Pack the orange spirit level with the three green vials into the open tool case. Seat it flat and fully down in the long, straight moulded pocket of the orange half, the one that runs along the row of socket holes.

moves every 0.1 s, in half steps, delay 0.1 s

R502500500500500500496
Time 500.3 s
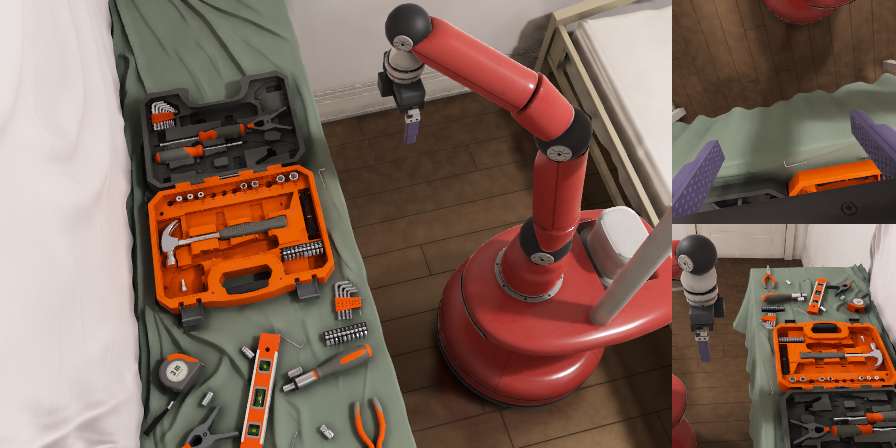C560 R519766461500600500524500403110e591752441

R492502487498494502500
R479506463495486505490
R463512436491478509500
R452516418488472510484
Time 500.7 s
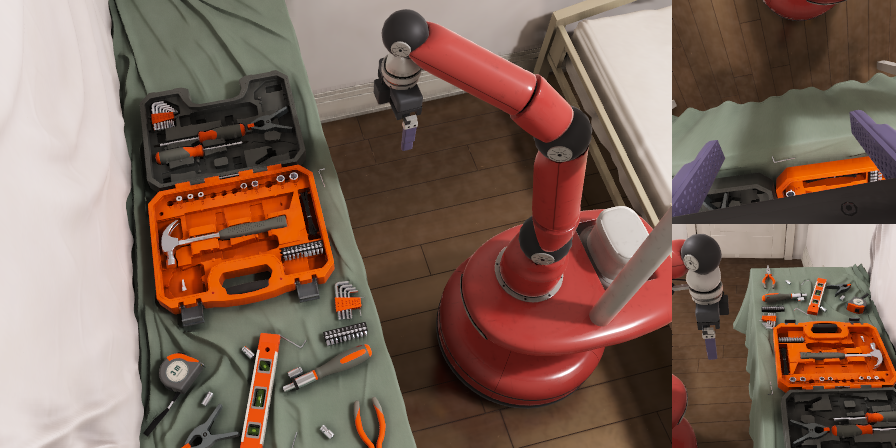C560 R516767456498600498530499405110e591752440

R445520407486468510500
R443520405486468512493
R444520403486466512500
R446518403486466512494
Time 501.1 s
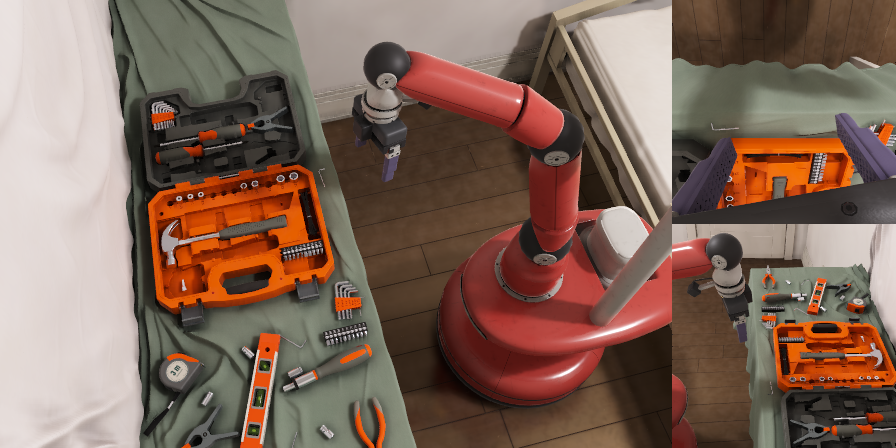C560 R505771436492599487552493415087e588752439

R445518405486468512500
R445518405484468514494
R445518405484466514500
R445516405486466514493
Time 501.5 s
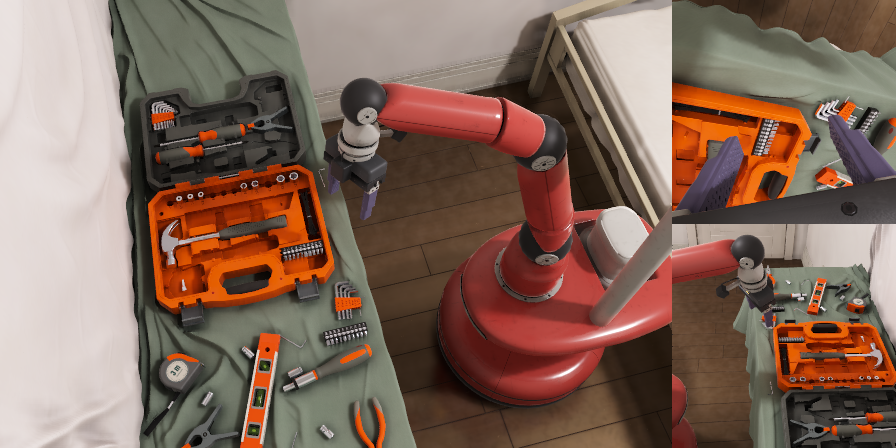C560 R493775416488596475571491431075e580754437

R445518405486466512500
R445518405486466512495
R445518405486468512500
R447516405486468512496
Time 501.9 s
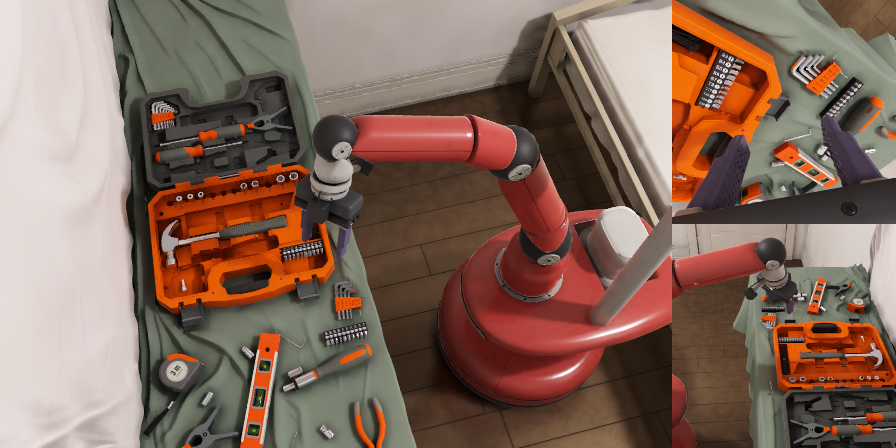C560 R481779395488592463587492452063e568758435

R447520409484468512500
R446524415486470512497
R447532423486472512500
R447540434488474510500
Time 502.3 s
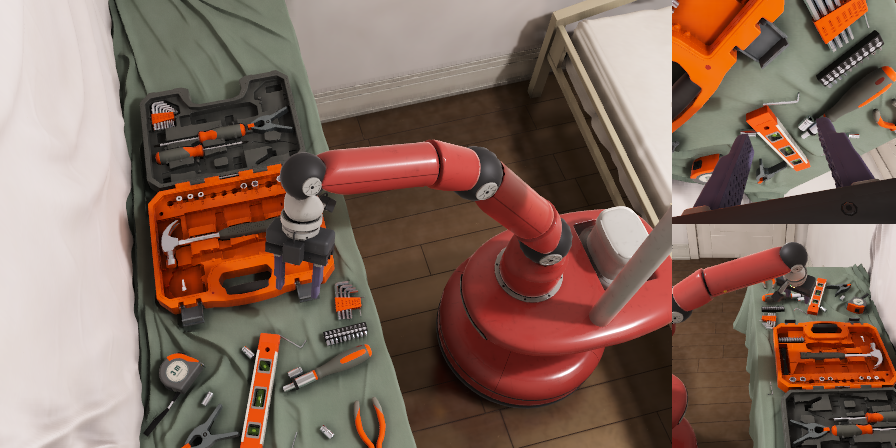C560 R469784376491587452596496473056e553766429

R451540450489478508500
R459536462491482507500
R477522480495490505500
R491508493
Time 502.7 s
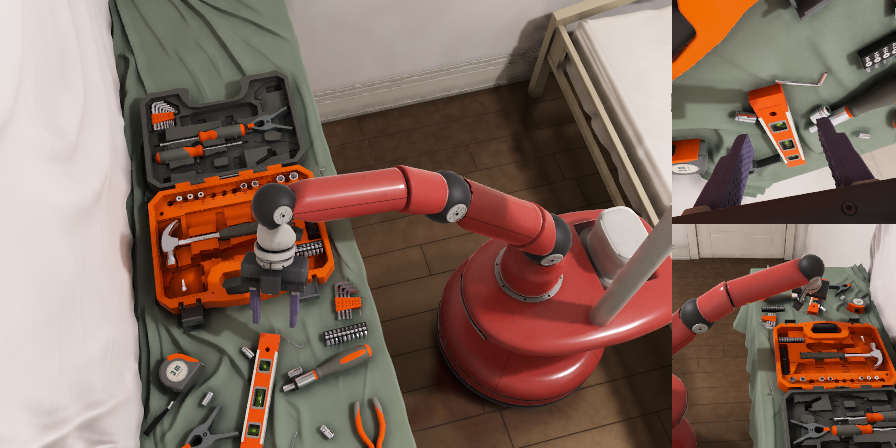C560 R459793365494583445599499488056e540778424

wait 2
R502500502
hold
R502500500
R497510495
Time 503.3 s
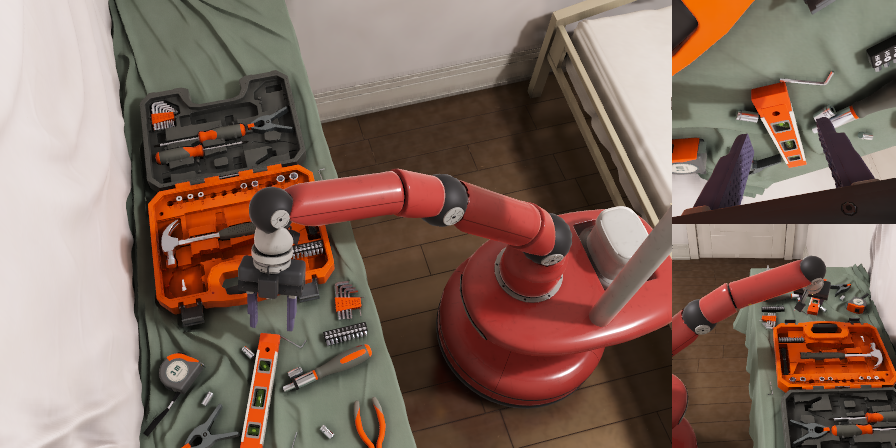C560 R459793365494583445599500489056e539779423

R491522491
R488534486
R490538484
R494534487
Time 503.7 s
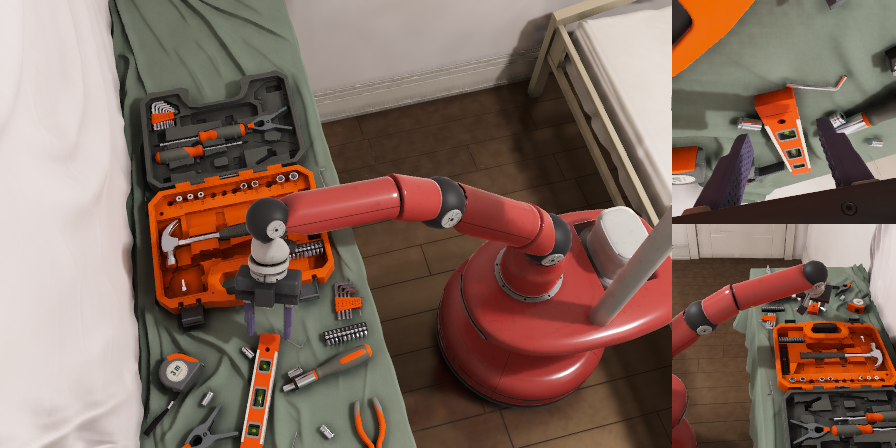C560 R457799362494583445599500489056e538780422

R498526490
R499518492
R501514494
hold
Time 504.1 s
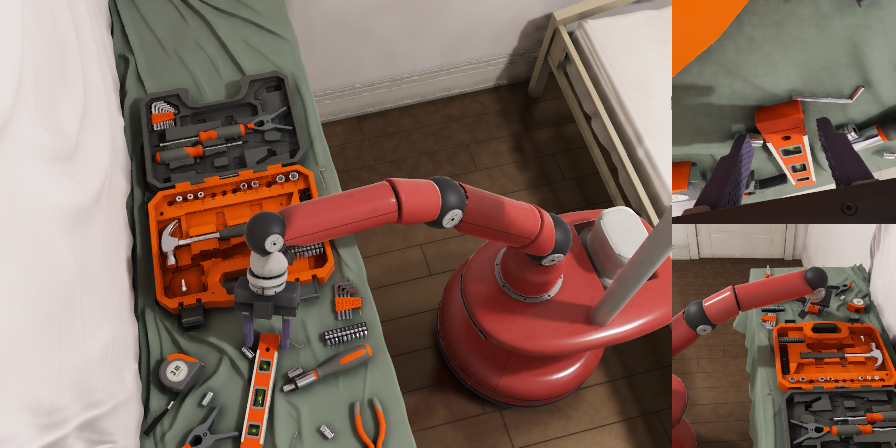C560 R456804359494583445599500489056e538780422

hold
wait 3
R501496504
hold
hold
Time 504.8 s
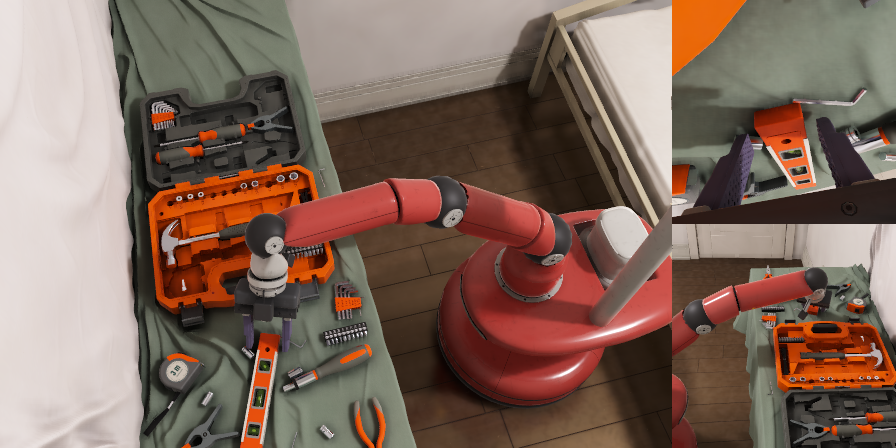C560 R456805359494583445599500489056e538780422

hold
R502498502498500500460
R504498503498500500460
R504498503500500500460
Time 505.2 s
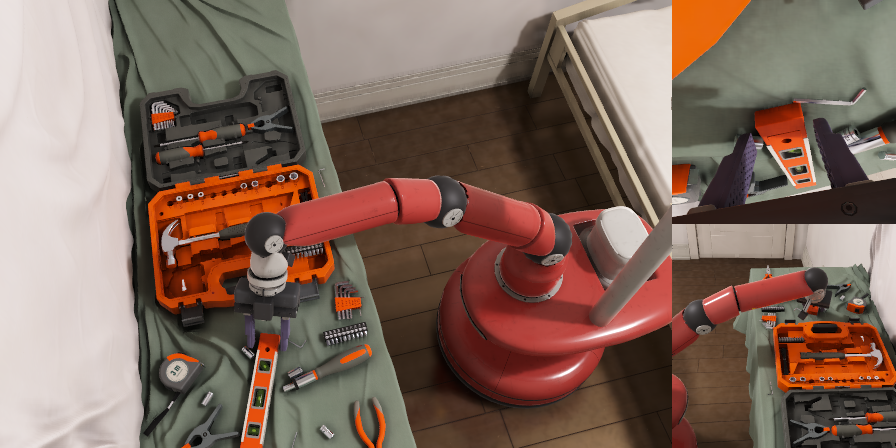C560 R456805360494583444599500489044e538780423

R502498500500500500463
R502496502
R503482505
R509462509
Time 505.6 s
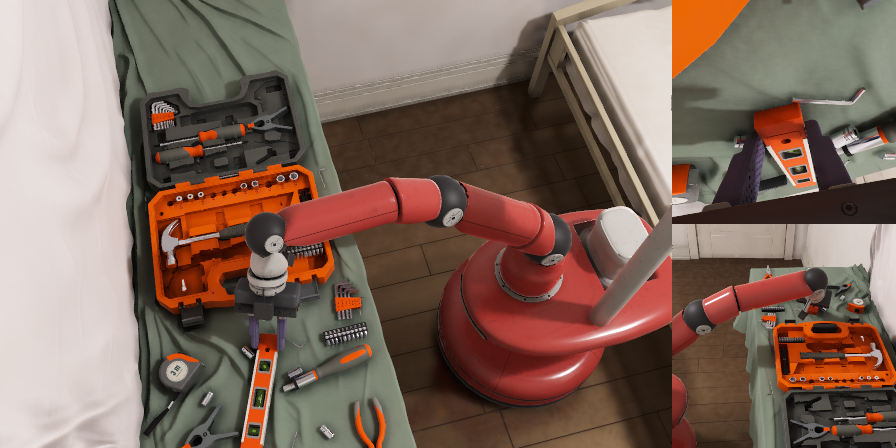C560 R456805360494583444599500489037e538780423

R522444526500506500500
R533434547500512500500
R532438569498524502500
R521456580498532500500
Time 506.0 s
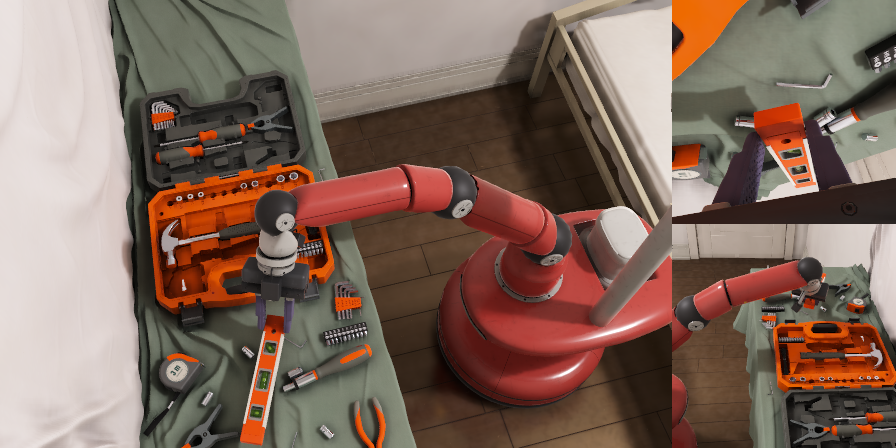C560 R461793366490583445598500483037e542775425

R510476584500536500500
R502488581500538500500
R498492579500540500500
R496492578500538500500
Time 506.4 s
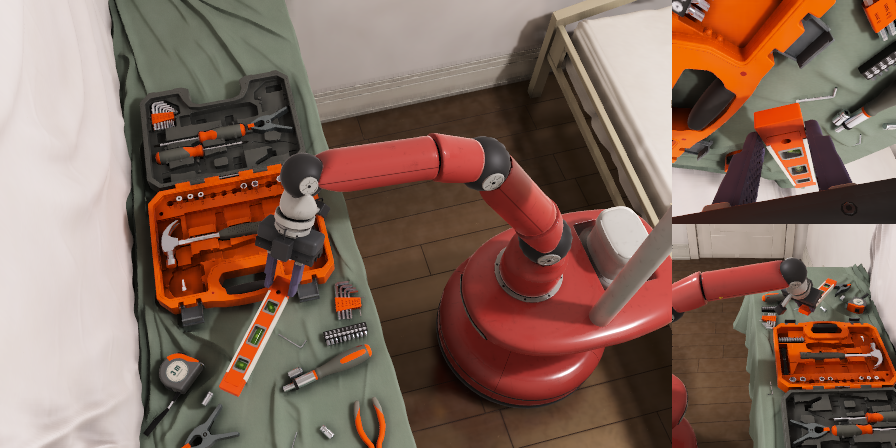C560 R462789383476583449590500456037e557764433

R496494578500538500500
R496494578500538500500
R498494579500538500500
R498494579500538500500
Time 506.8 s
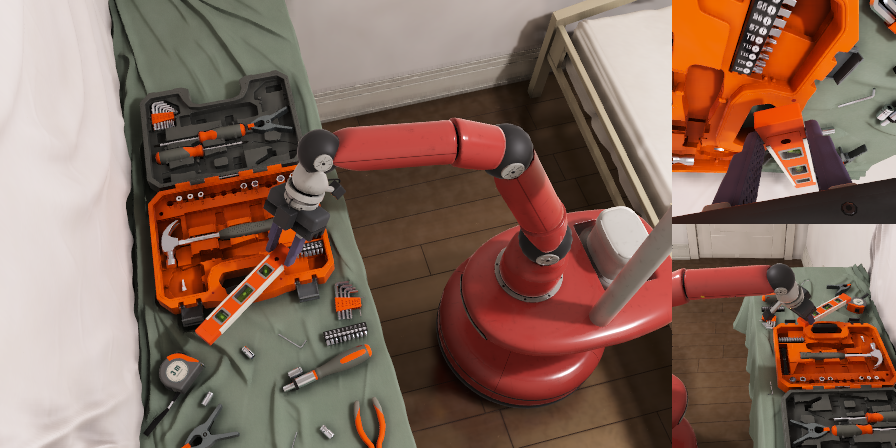C560 R461788399463583458574500433037e566759436

R498494579500540500500
R498494581500540500500
R500494581500538500500
R500494581500538500500
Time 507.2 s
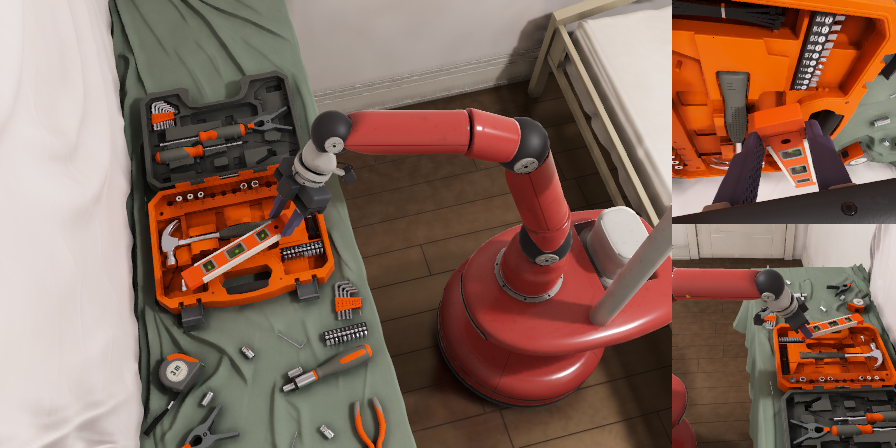C560 R460787416453583471552499415037e573756438

R500500581500538500500
R500506579502536500500
R502526569502530500500
R502540553500520500500
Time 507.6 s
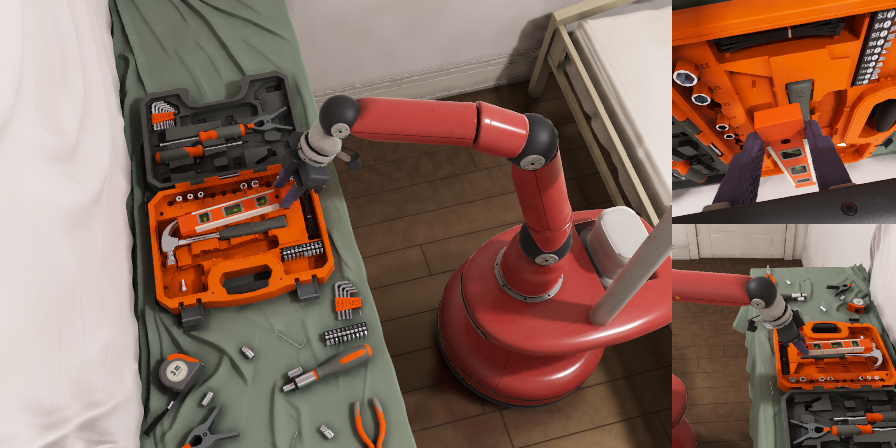C560 R460788433447583485527500404037e577755438

R503536533500510500500
R504520513
R504508503
hold
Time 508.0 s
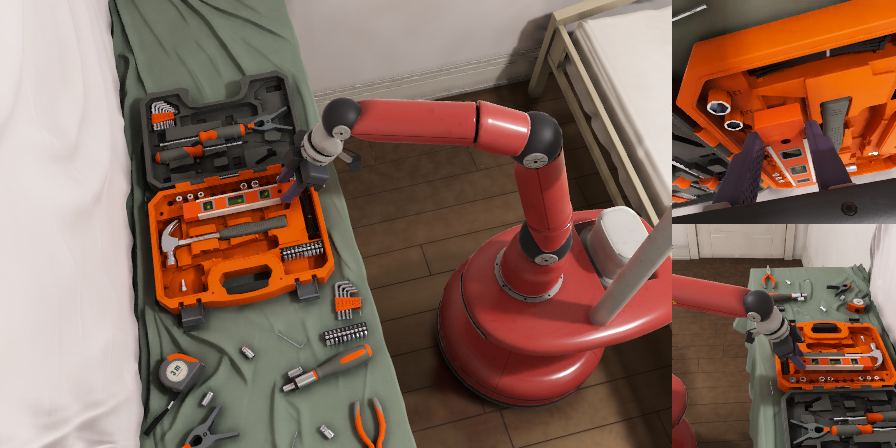C560 R461795438447584489521500402037e579754439

R500498500500500502500
hold
hold
hold
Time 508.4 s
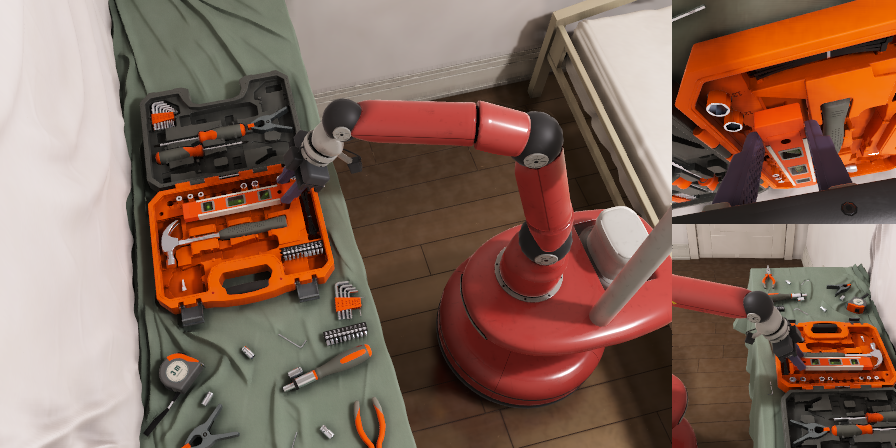C560 R461795438446583489521500402037e579754439

hold
hold
R502498500
hold
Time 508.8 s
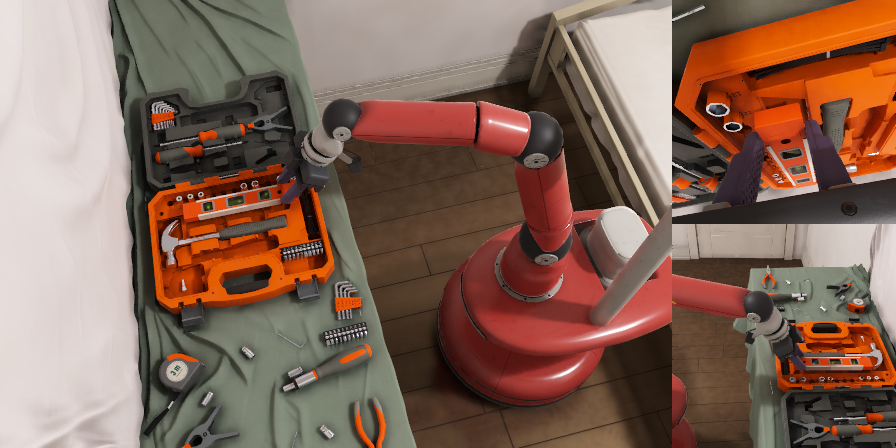C560 R461795438446583489521500402037e579754439

hold
R500502498
R501508496
R503510494
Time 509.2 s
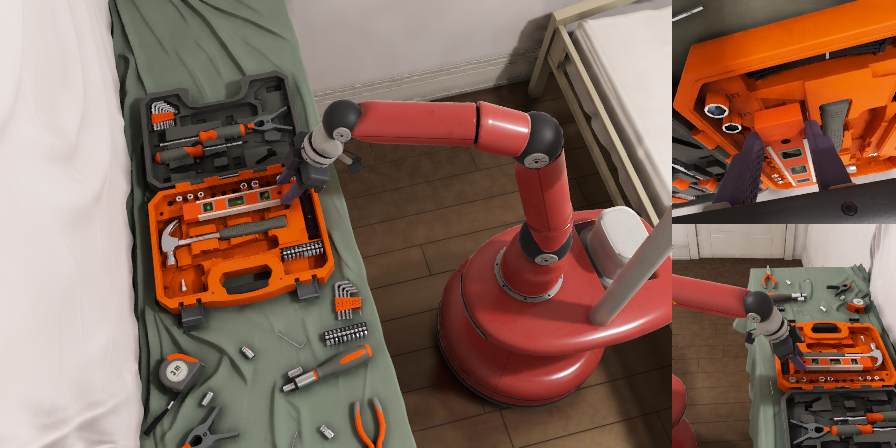C560 R461796438446583489521500402037e579754439

R503510496
R502508498
R500508500
R502508502
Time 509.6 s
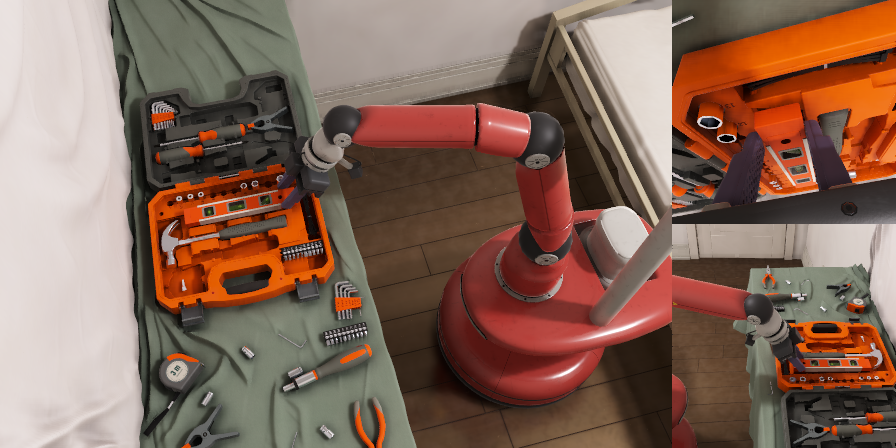C560 R461798437446583489521500402037e579754439

R502508502
R502506502
R502504500500500500500
hold
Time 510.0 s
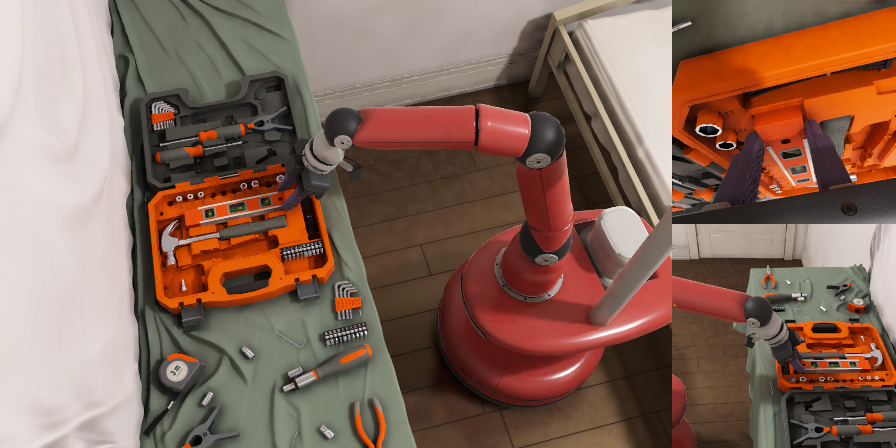C560 R461800437445583488521500402037e580754439

R502502500
hold
hold
R502500502500500498510
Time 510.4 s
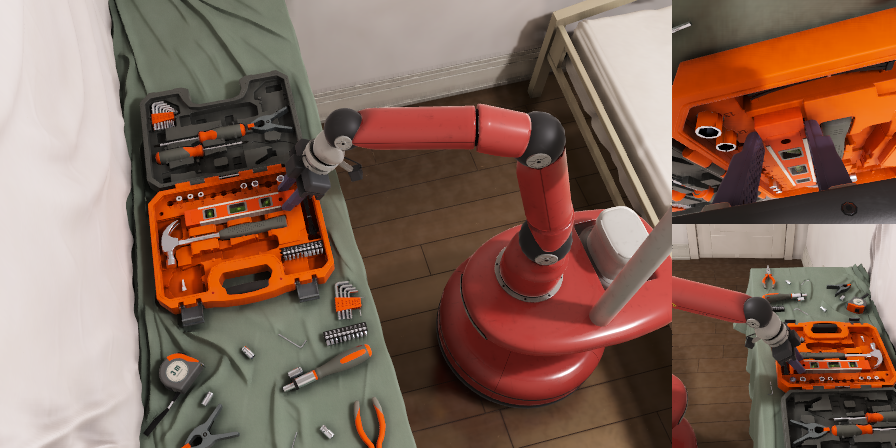C560 R461800437445583488521500402037e580754439

R502500502500500498508
hold
hold
R500492500
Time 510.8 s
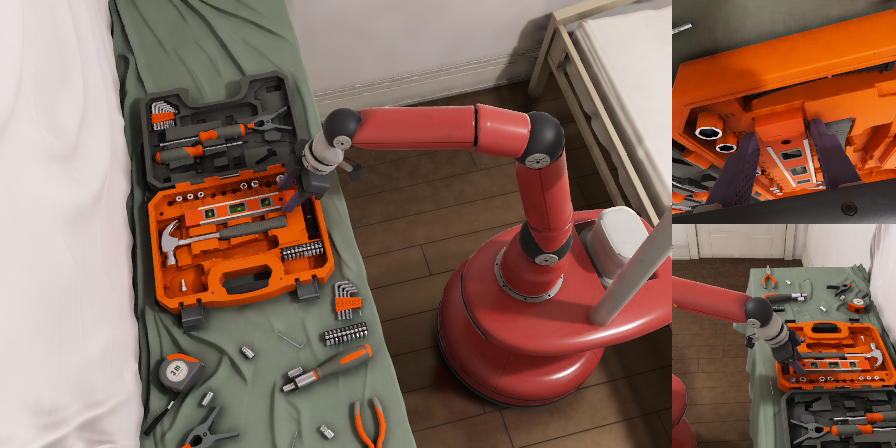C560 R461800437446583488521500402045e579754439

R498482500
R486474498500500500491
R466474495
R447480490500500502486
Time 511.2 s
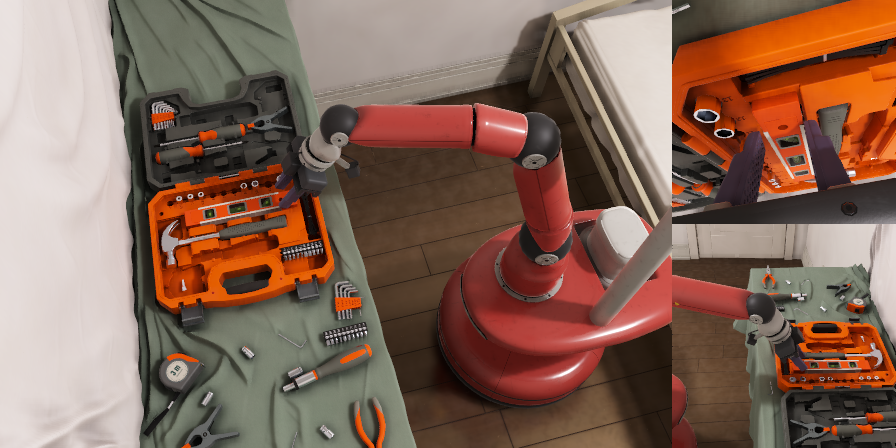C560 R459797436446584488521500402036e578755439

R435490486
R438498485500498502492
R449508488
R467514493500500502500
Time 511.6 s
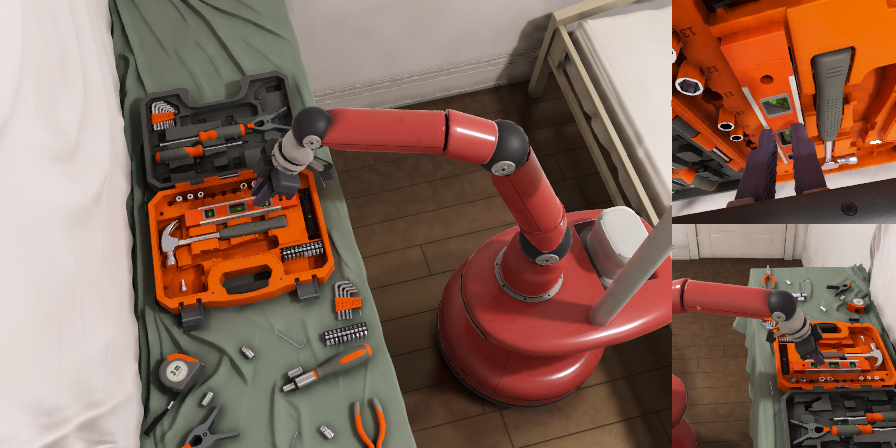C560 R445795433446583488522500402014e565759439

R486516498
R498516500
R502518502
R502518502
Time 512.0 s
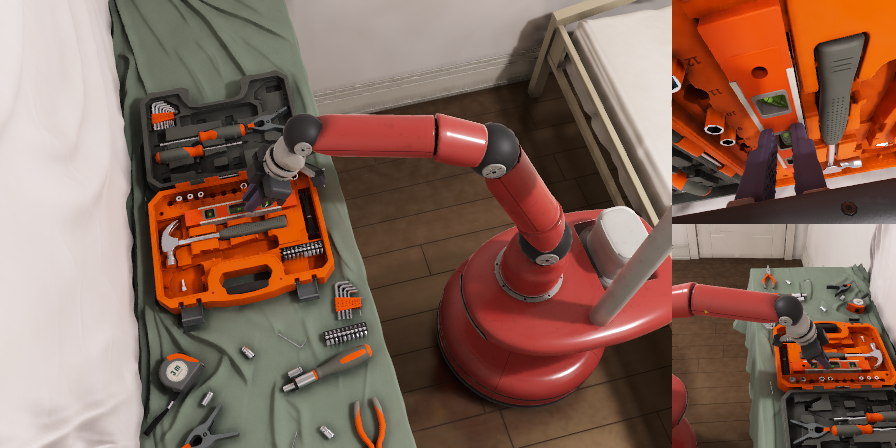C560 R442799433445583488522500402014e561761439

R502516502
R502514500
hold
hold
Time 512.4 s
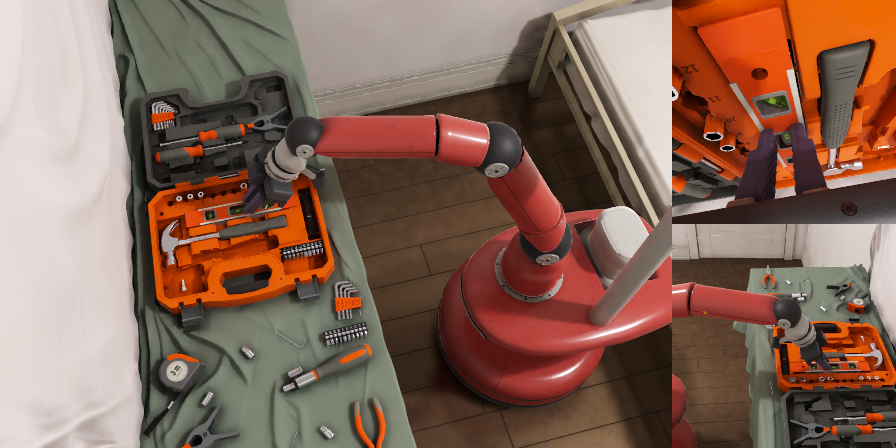C560 R442800433444582488522500402014e562761439

hold
R504498503500500498504
R508480503500500498517
R514454504
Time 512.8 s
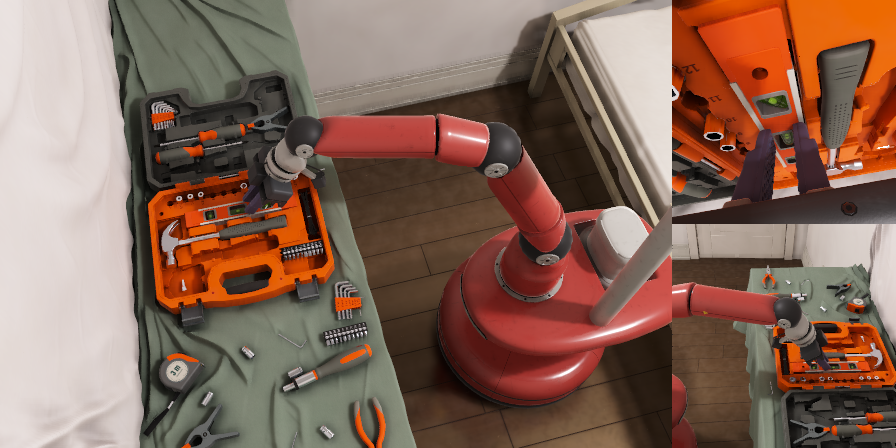C560 R442800433445582488522500402025e562761439

R523432506500500500526
R537428510
R551430512500500498540
R561430513500500500533
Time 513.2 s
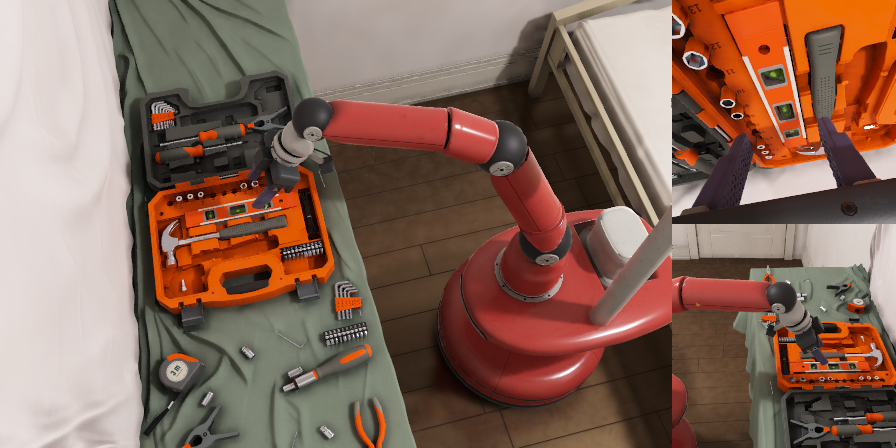C560 R448787434445583488522500402064e564760439

R563434513500500500539
R555444512
R543456510
R523474507
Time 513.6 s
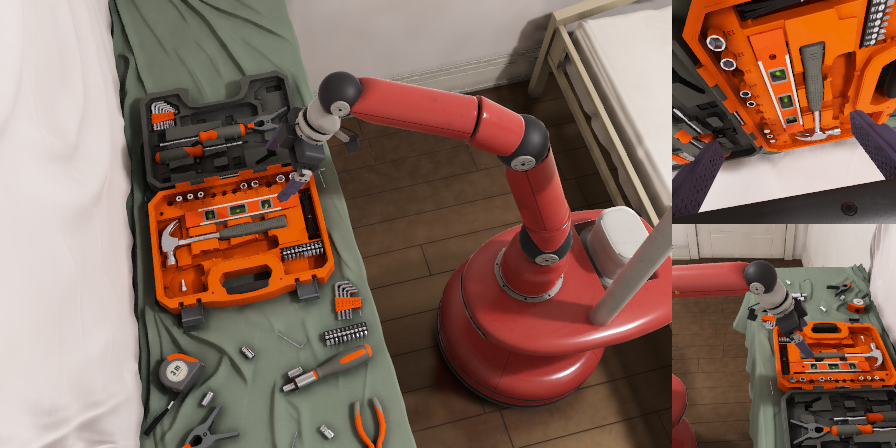C560 R460774437445583488522500402110e573756439

R510490503
hold
hold
hold
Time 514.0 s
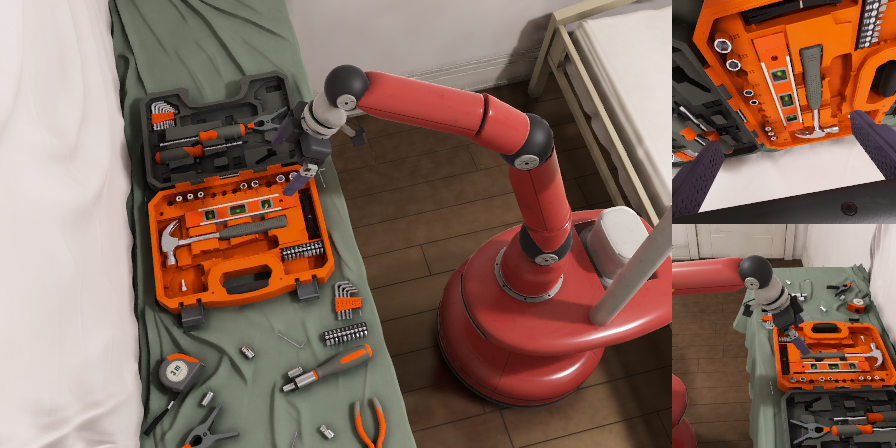C560 R462772437445583488522500402110e575755439

hold
hold
hold
hold
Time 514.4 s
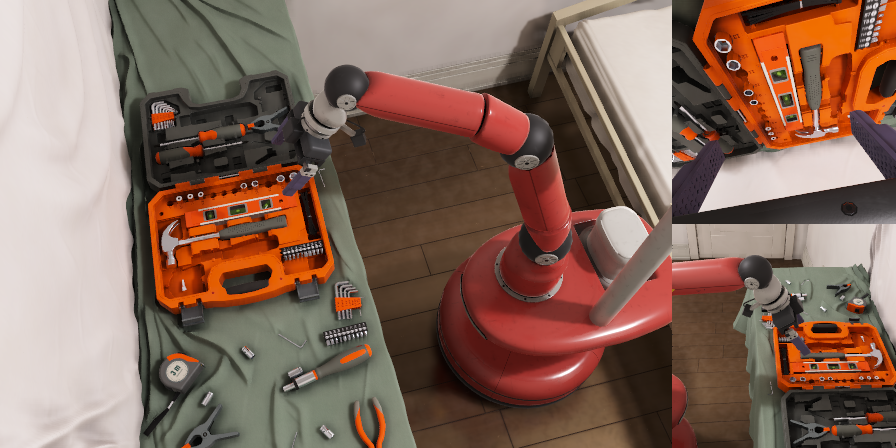C560 R462772437445583488522500402110e575755439

hold
hold
hold
hold
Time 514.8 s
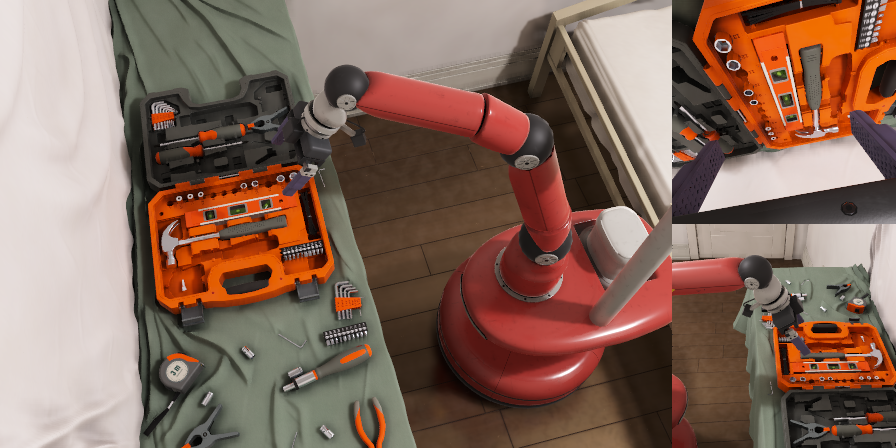C560 R462772437445583488522500402110e575755439

done
